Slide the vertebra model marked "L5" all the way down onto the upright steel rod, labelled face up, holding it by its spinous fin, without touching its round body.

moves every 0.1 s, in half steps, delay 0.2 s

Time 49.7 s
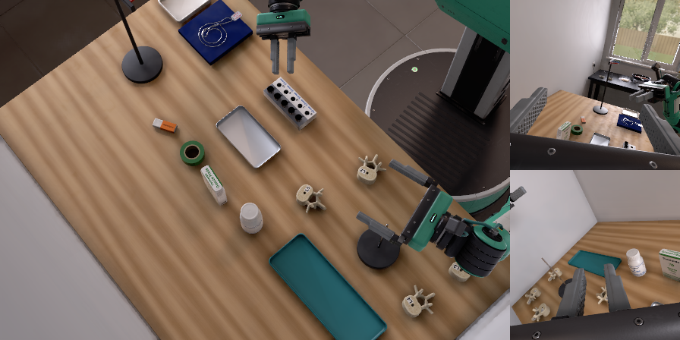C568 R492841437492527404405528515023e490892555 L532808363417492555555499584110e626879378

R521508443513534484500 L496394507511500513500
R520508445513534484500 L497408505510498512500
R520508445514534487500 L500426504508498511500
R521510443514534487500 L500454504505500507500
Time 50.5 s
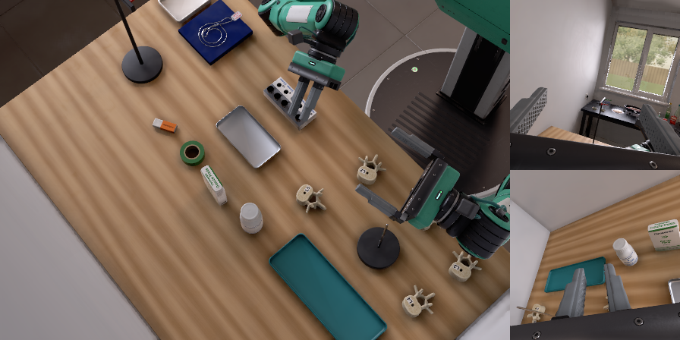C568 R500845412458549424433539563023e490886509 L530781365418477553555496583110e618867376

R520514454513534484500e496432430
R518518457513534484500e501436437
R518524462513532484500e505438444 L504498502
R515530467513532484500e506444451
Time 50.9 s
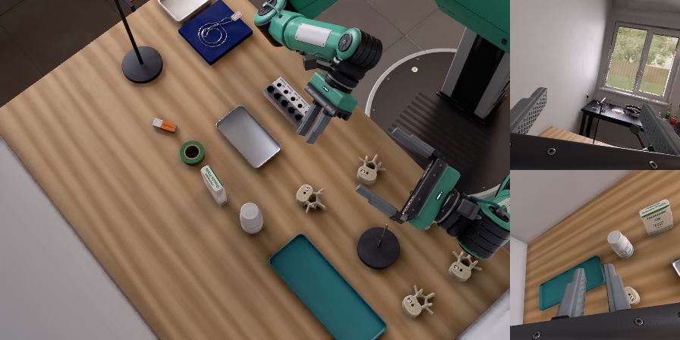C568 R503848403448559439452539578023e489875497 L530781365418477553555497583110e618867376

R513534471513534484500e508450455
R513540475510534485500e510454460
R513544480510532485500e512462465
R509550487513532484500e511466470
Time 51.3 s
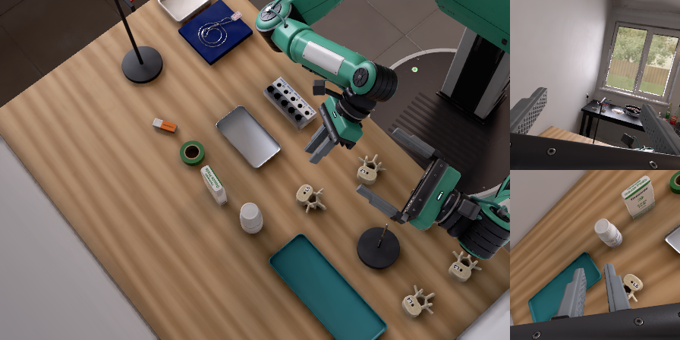C568 R506855396442570458477535591023e490863486 L530781365418477553555497583110e618867376

R509556491513532484500e510462473
R508558493511534483500e511466474
R508560493511534483500e516478474
R510562494511532483500e519486472
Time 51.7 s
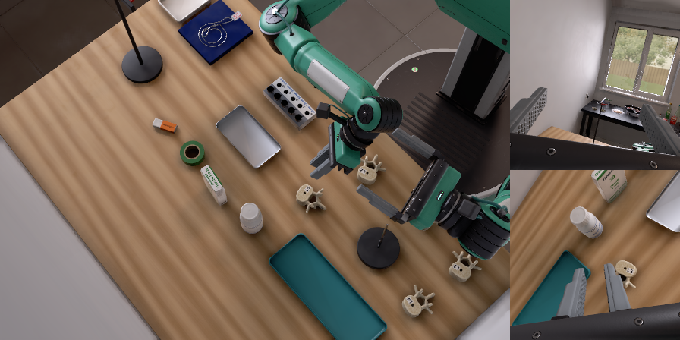C568 R508867392442579479503528596023e492854480 L530781365418477553555497583110e618867376

R509560496511532483500e521494473
R511560497511532483500e525498470
R510560494513534484500e527492471
R510560494512532486500e526482468
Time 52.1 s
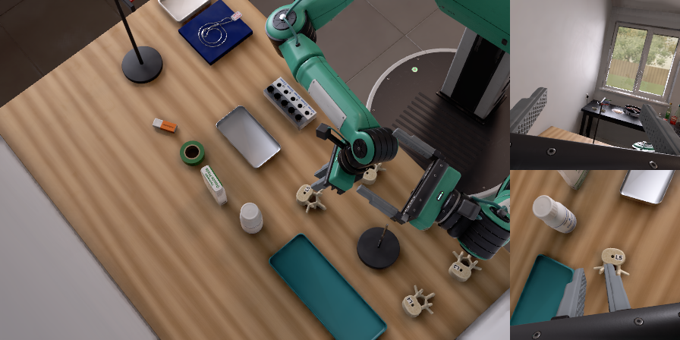C568 R510882390451587502532516593023e497851473 L530781365418477553555497583110e618867376

R510558494510532485500e526482468
R510550494507528486500e525490475
R509536496506522489500e522492480
R504520500504512493500e514492487
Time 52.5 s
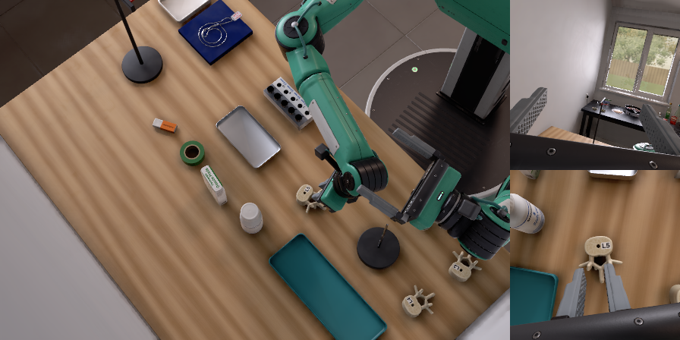C568 R512893389461590518552505586023e501848468 L530781365418477553555497583110e618867376

Re507494490
R501500503
R501498503500500500500
hold
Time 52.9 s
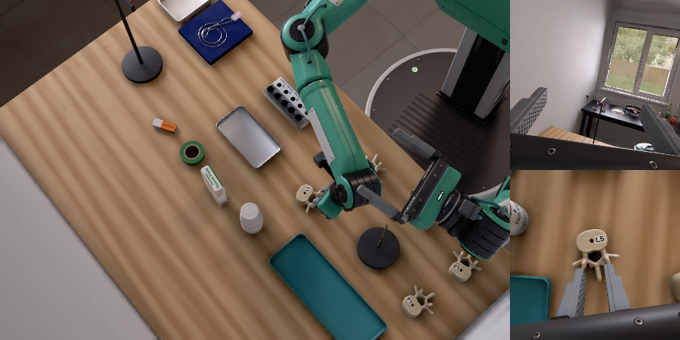C568 R513898388467591524558500581023e504846466 L530781365418477553555497583110e618867376

hold
hold
hold
R500496504 L501496507
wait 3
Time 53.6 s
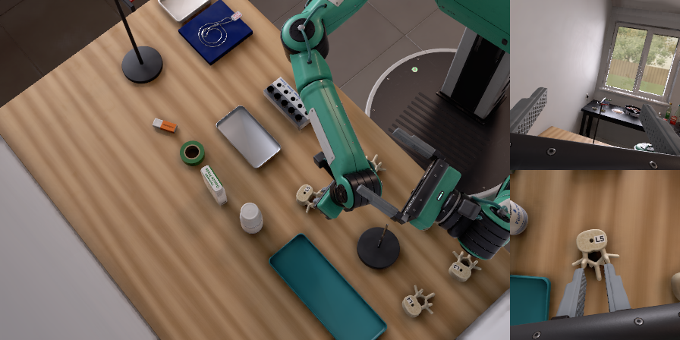C568 R513897388467591524558500581023e503846466 L530781365418477553555497583110e618867376

R511520497e511492488
R517544489500498500500e520500483
R514558491500496500500
R508560498
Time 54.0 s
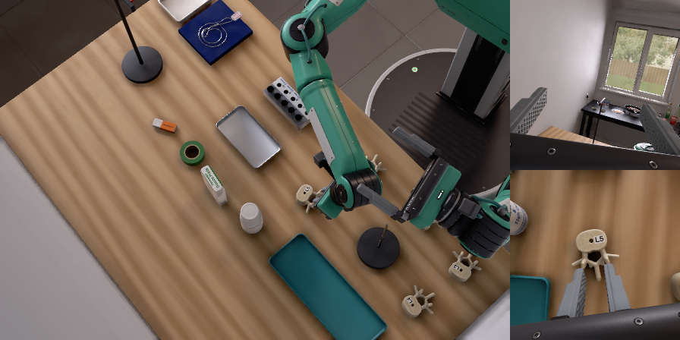C568 R514899388467591524558500581023e504845465 L530781365418477553555497583110e618867376

R500550504 L500498504
R494534506
R494516506
hold
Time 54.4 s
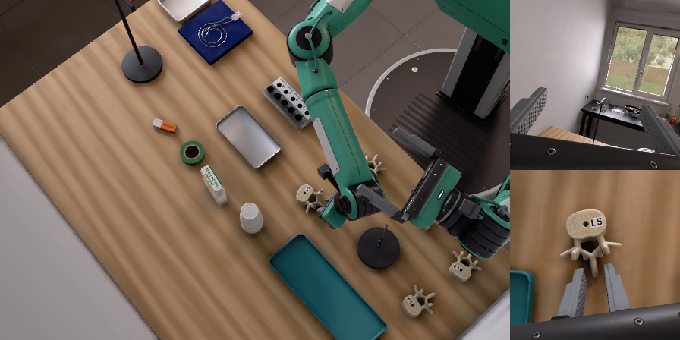C568 R515911387466591524557500582023e507851464 L530781365418477553555497583110e618867376

hold
hold
R501498503499500502478
hold
hold
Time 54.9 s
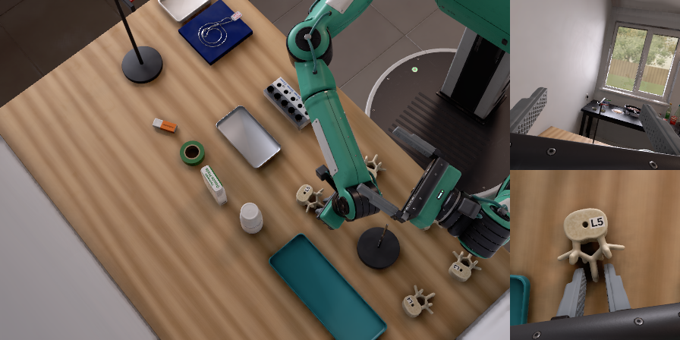C568 R515913387466591523557500582023e506851464 L530781365418477553555497583110e618867376

hold
hold
hold
R501472503
R502442501500498500500
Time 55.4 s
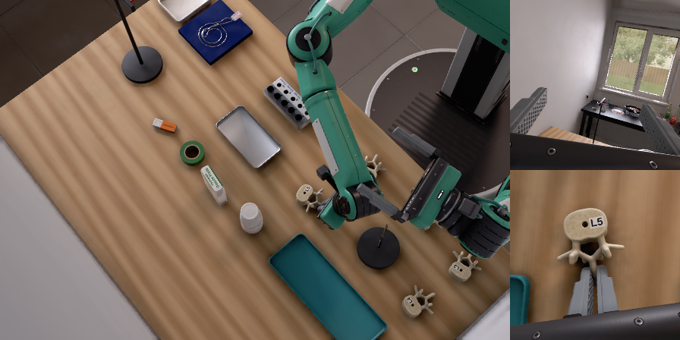C568 R515913387466591523557500582006e506851464 L530781365418477553555497583110e618867376

R504410502498494499500e491444495
R507398504499488497500e489414499
R511406506500476500500e489410503
R512430507500468500500e491436509
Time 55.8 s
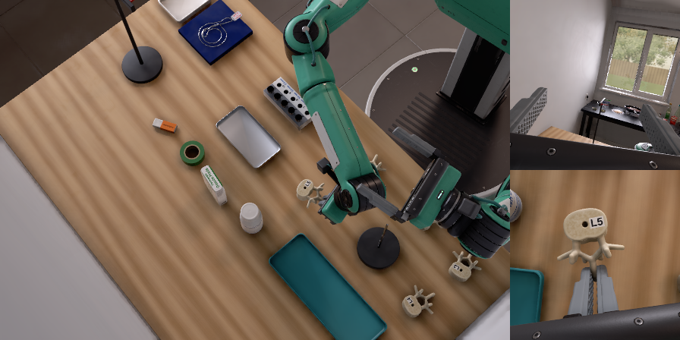C568 R515897387465591521553500585006e504839465 L530781365418477553555496583110e618867376

R513450509502462501500
R511456508503462499500
R512454507500462500500
R514458507500462500500
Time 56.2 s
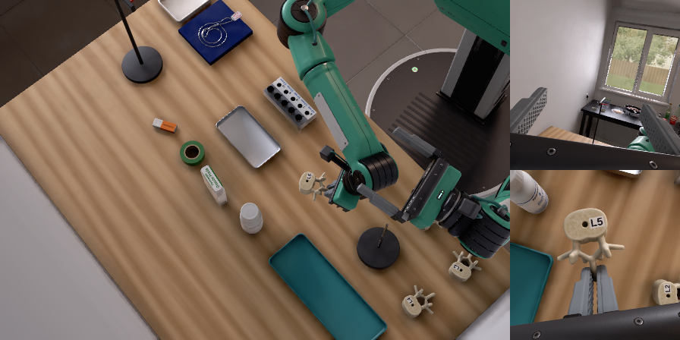C568 R518886388461591513532500595006e501830467 L530781365418477553555496583110e618867376

R517458507500460500500
R517458507500462500500
R517458507500462500500
R516458508500462500500
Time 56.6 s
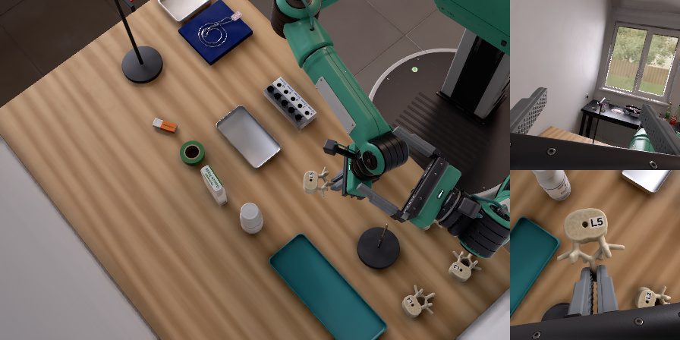C568 R521878389459591502504500600006e499824470 L530781365418477553555497583110e618867376

R514458507500462500500
R517458507500460500500
R517458507500460500500
R517458507500462500500
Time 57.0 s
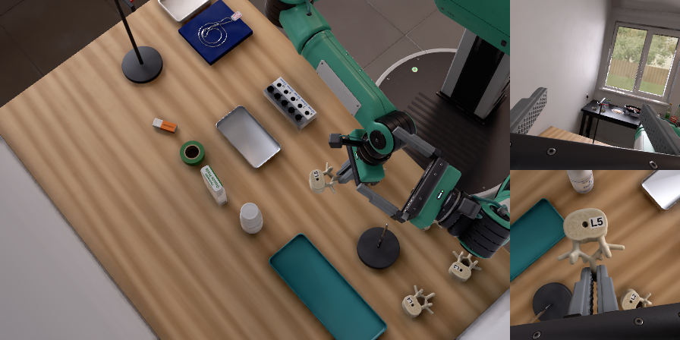C568 R524870390460591491476500597006e496819475 L530781365418477553555497583110e618867376

R522464501501462498500
R528470494500462500500
R533478484500462500500
R537486477500460500500
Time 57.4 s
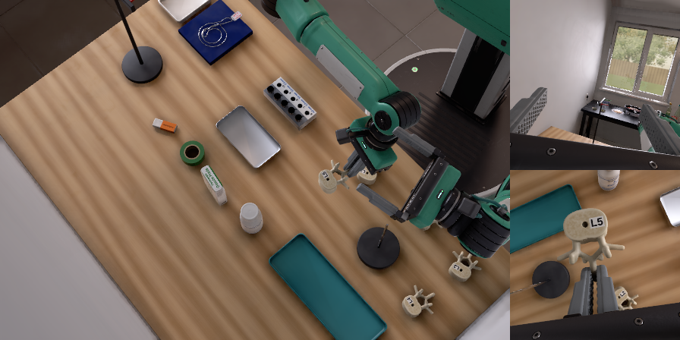C568 R528862390465591480450499587006e494815478 L530781365418477553555497583110e618867376

R543492471500460500500
R543494471498464499500
R535494476498470499500
R525496484497478501500
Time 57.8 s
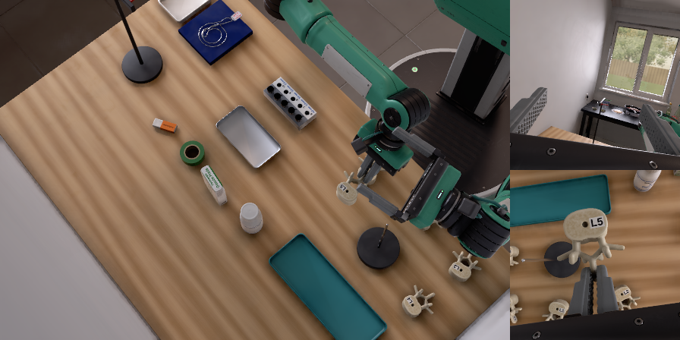C568 R536859385472591471427499569006e495815477 L530781365418477553555497583110e618867376

R513496493
R505498498500496500500
hold
R501498503
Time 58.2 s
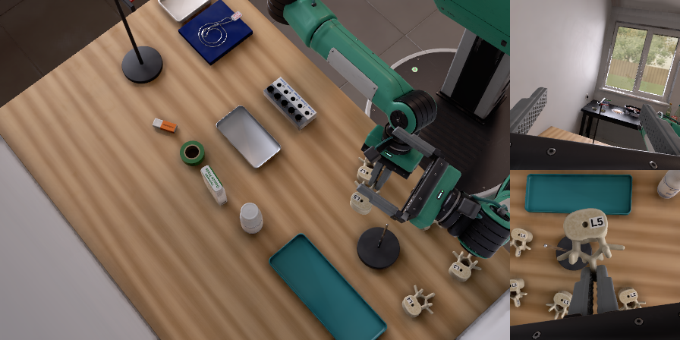C568 R540859381475591467419499559006e497815474 L530781365418477553555497583110e618867376

R504498502
R521500491
R541504479
R556506466497500501500
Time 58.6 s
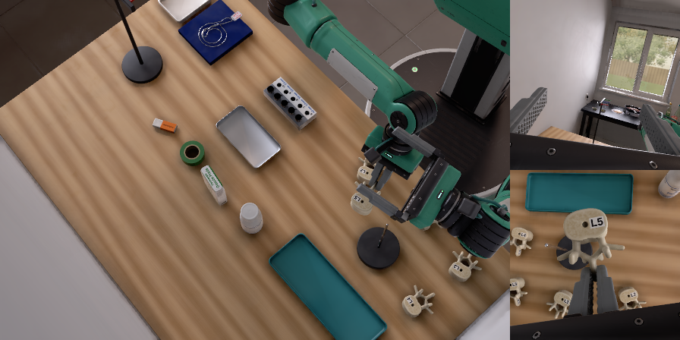C568 R541859381476591467419499558006e497815474 L530781365418477553555497583110e618867376

R560508464
R548512473
R528514485
R511508497
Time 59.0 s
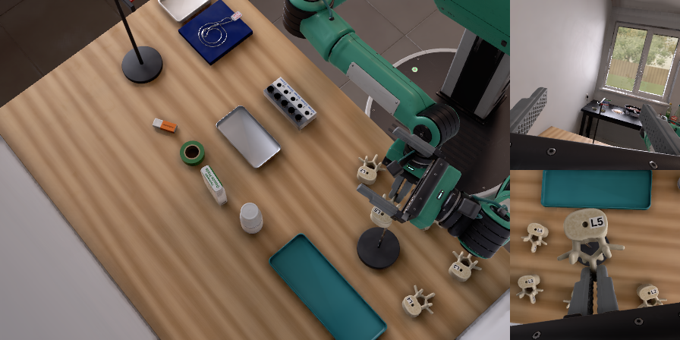C568 R552861374476591467419500558006e505816466 L530781365418477553555497583110e618867376

hold
R500498504
R501498503
R501500503
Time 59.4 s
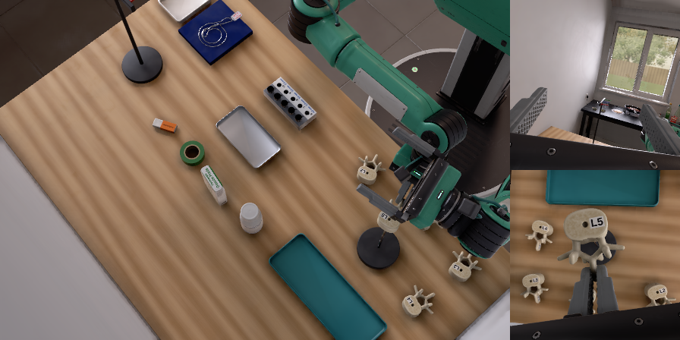C568 R555863373476591466419500558006e508817463 L530781365418477553555497583110e618867376

R501504503
R501508503
R499512502
R500510504
R500506504
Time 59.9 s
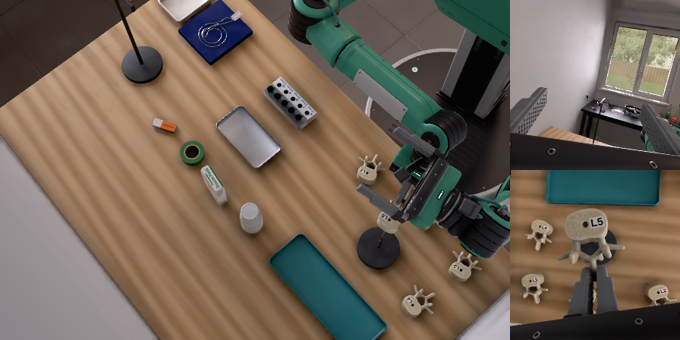C568 R555864373476591467419500558006e508817463 L530781365418477553555497583110e618867376

hold
hold
hold
R501512503
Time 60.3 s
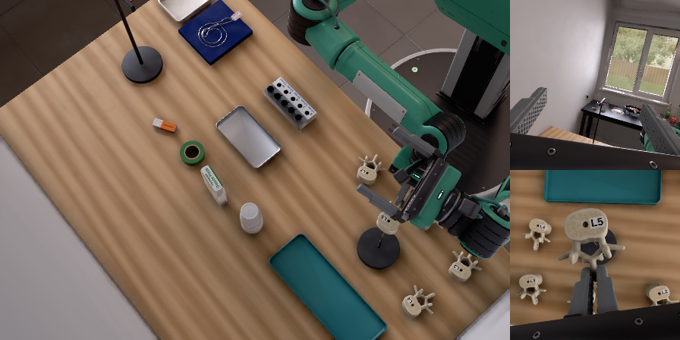C568 R555866373476591467419500558006e507818463 L530781365418477553555497583110e618867376

R501528503
R499542502
R498550504
R498562504
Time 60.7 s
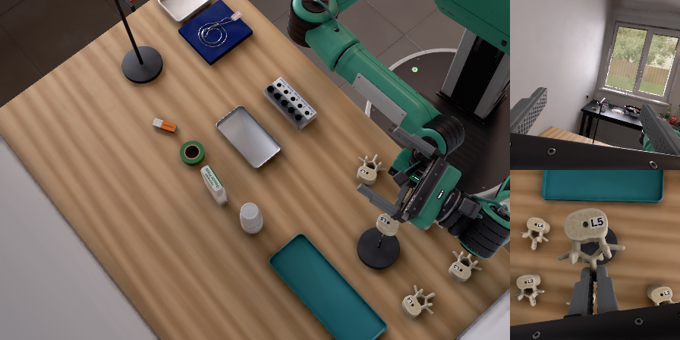C568 R555870373476591466419500558006e507820463 L530781365418477553555497583110e618867376

R500574504
R500580504e502540492
R499580502
R498580504
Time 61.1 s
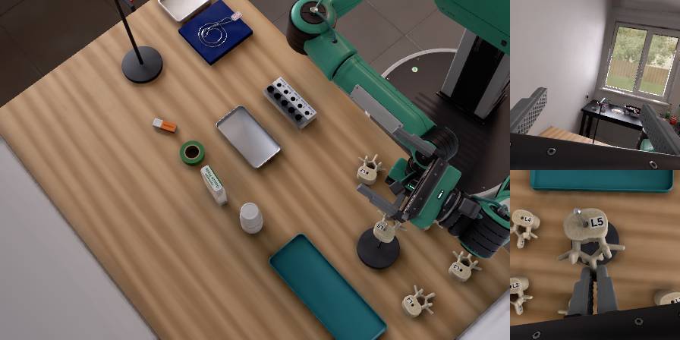C568 R555886373476591466419500558006e506829462 L530781365418477553555497583110e618867376

R498580504
R498570504
R498558504
R498538504
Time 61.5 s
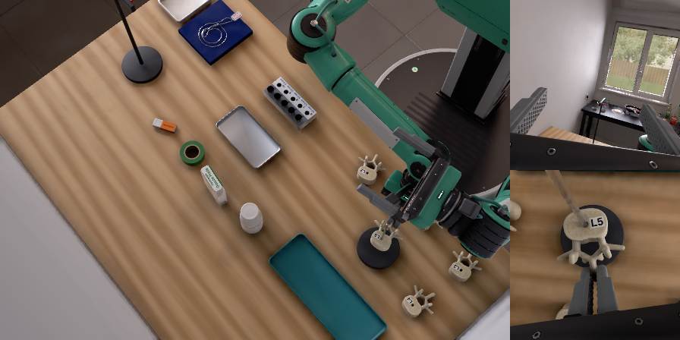C568 R555903373476591466419500558006e507838462 L530781365418477553555497583110e618867376

R498524504
hold
hold
hold
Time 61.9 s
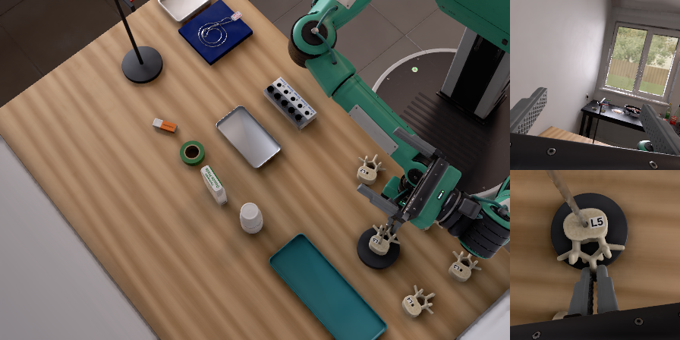C568 R555909373476591466418500558006e507841462 L531781365418477553555497583110e618867376

R498498504502502501518
hold
hold
hold
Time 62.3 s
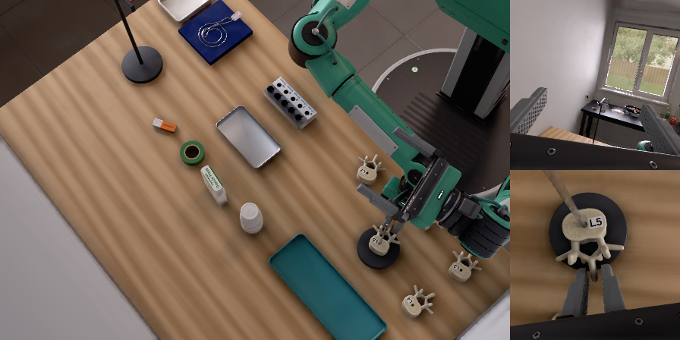C568 R555909373476591467419500558024e507841462 L530781365418477553555497583110e618867376

R506488510
R517472523
R524450535
R530426541
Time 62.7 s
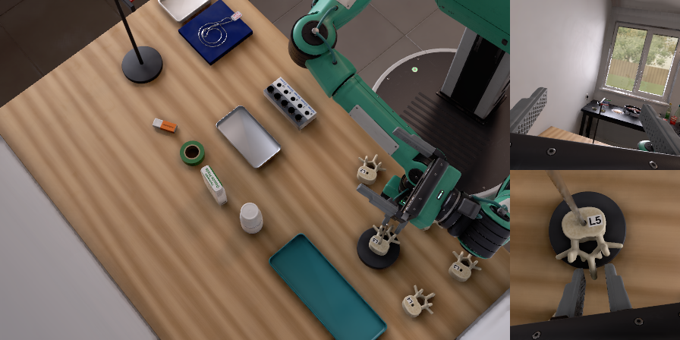C568 R556907375476591467419500559024e507840462 L530781365418477553555497583110e618867376

R527420539
R523432530
R512458520500500500500e499470502
R506480510e499484502
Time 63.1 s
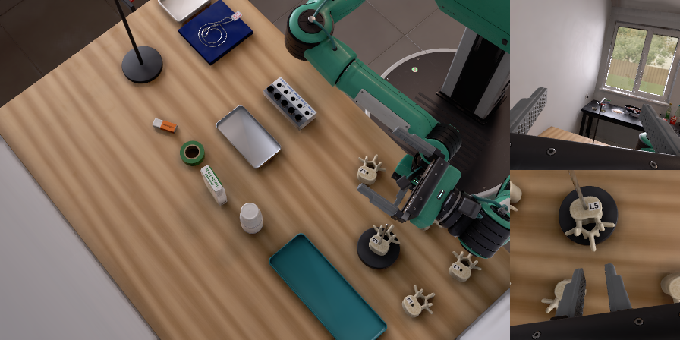C568 R561893382476591467419500559024e505832463 L531781365418477553555497583110e618867376

hold
hold
R499498502
hold
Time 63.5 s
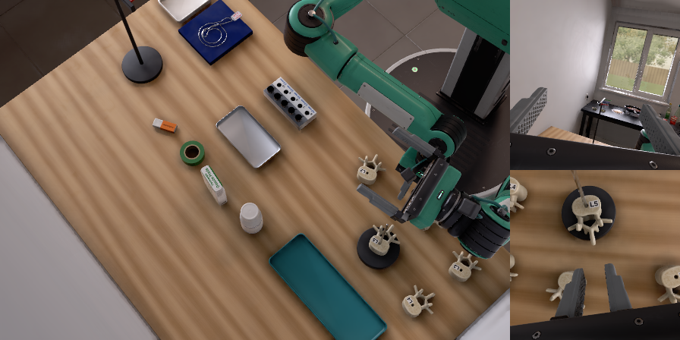C568 R562890383476591467419500558024e505830463 L530781365418477553555497583110e618867376

hold
hold
hold
hold
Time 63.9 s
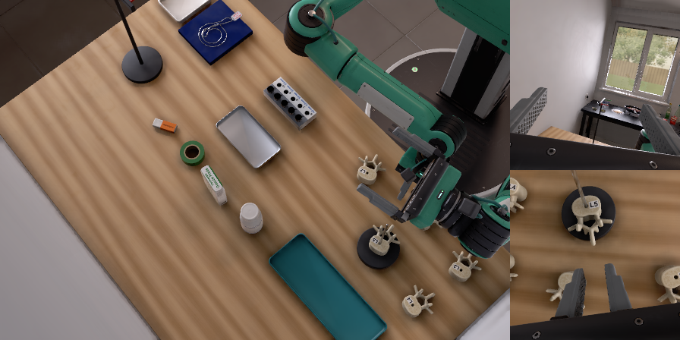C568 R562890383476591467419500558024e505830463 L530781365418477553555497583110e618867376

hold
hold
hold
hold
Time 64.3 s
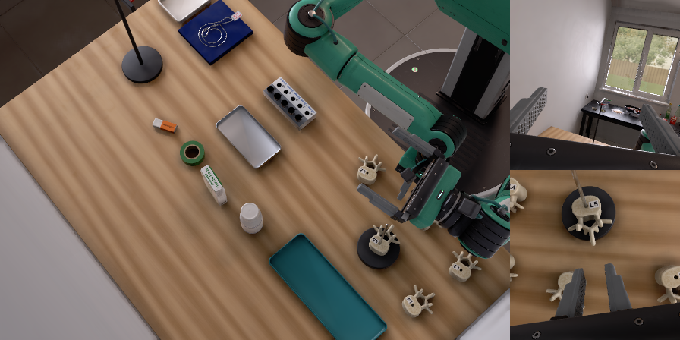C568 R562890383476591467419500558024e505830463 L530781365418477553555497583110e618867376

done
